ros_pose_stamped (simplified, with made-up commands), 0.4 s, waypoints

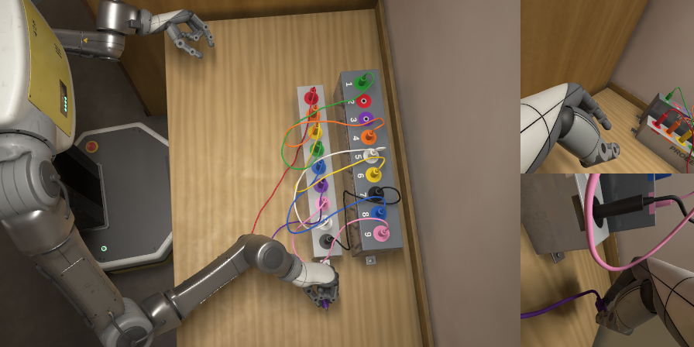R 594 -519 75, 8 -67 -74, 100 5 5, 2, tips 16 37 135, 19 63 136, 7 48 70, -11 45 62. L 415 155 161, 54 -67 -51, -78 -63 0, 12, tips 15 -30 134, 17 -71 135, 7 -47 80, -11 -44 71. Base. Camera 443 -519 1460, 4 24 -97, 98 -18 -1
right_pose: {position: {x: 0.5943, y: -0.5185, z: 0.0749}, orientation: {x: 0.647, y: 0.670, z: -0.232, w: 0.280}}
right_gripper: {position: 0.0017}
right_thumb: {thumb_x: 0.0163, thumb_y: 0.0374, thumb_z: 0.1347}
right_index: {index_x: 0.0186, index_y: 0.0628, index_z: 0.1360}
right_middle: {middle_x: 0.0070, middle_y: 0.0478, middle_z: 0.0703}
right_ring: {ring_x: -0.0110, ring_y: 0.0447, ring_z: 0.0619}
left_pose: {position: {x: 0.4150, y: 0.1546, z: 0.1606}, orientation: {x: 0.784, y: -0.372, z: 0.448, w: 0.214}}
left_gripper: {position: 0.0125}
left_thumb: {thumb_x: 0.0152, thumb_y: -0.0305, thumb_z: 0.1343}
left_index: {index_x: 0.0166, index_y: -0.0709, index_z: 0.1353}
left_middle: {middle_x: 0.0071, middle_y: -0.0473, middle_z: 0.0798}
left_ring: {ring_x: -0.0110, ring_y: -0.0436, ring_z: 0.0715}
base: {forward: 0.0000, left: 0.0000, turn_left: 0.000}

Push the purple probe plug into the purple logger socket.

right_pose: {position: {x: 0.5928, y: -0.4843, z: 0.1591}, orientation: {x: 0.745, y: 0.601, z: -0.141, w: 0.253}}
right_gripper: {position: 0.0000}
right_thumb: {thumb_x: 0.0198, thumb_y: 0.0659, thumb_z: 0.1235}
right_index: {index_x: 0.0222, index_y: 0.0351, index_z: 0.1238}
right_middle: {middle_x: 0.0070, middle_y: 0.0488, middle_z: 0.0678}
right_ring: {ring_x: -0.0110, ring_y: 0.0462, ring_z: 0.0604}
left_pose: {position: {x: 0.4149, y: 0.1549, z: 0.1606}, orientation: {x: 0.785, y: -0.372, z: 0.449, w: 0.212}}
left_gripper: {position: 0.0122}
left_thumb: {thumb_x: 0.0150, thumb_y: -0.0311, thumb_z: 0.1342}
left_index: {index_x: 0.0166, index_y: -0.0706, index_z: 0.1353}
left_middle: {middle_x: 0.0069, middle_y: -0.0475, middle_z: 0.0787}
left_ring: {ring_x: -0.0111, ring_y: -0.0438, ring_z: 0.0718}
base: {forward: -0.0001, left: 0.0005, turn_left: 0.000}
